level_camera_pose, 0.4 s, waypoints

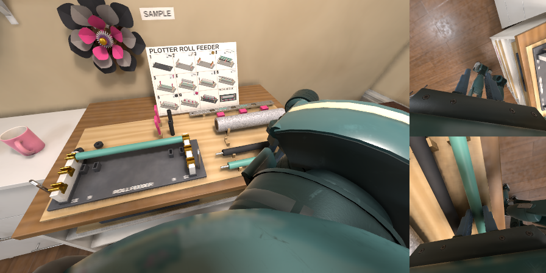R 241 412 316, 0 100 0, 24 0 -97, 24. L -447 245 -102, 0 100 0, 42 0 91, 32. Base. Head -45 45. Camera 1296, 0 71 71, 100 0 0
R560603329500600500524500403024 L388561225500600500542500591032 B500500500 E500500

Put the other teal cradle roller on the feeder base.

R560601329500600501524501403000 E501500
